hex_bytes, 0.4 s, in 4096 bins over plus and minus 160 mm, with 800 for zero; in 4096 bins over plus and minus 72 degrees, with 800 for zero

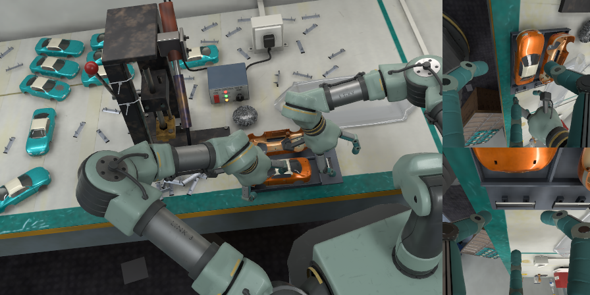R 184 1130 820, 42 91 2, 39 -21 90, 78, tips 0 -47 146, 40 23 146, -41 23 146. L -19 1052 725, 19 91 38, -58 -20 79, 87, tips 0 52 147, 45 -26 146, -45 -26 146. Base. Camera 1192, -9 79 61, 99 11 0

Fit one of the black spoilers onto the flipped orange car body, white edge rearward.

83F7CD8E07F97F480073780080080080080080080080080080080080080080080061C800800800800800800800800800800800800
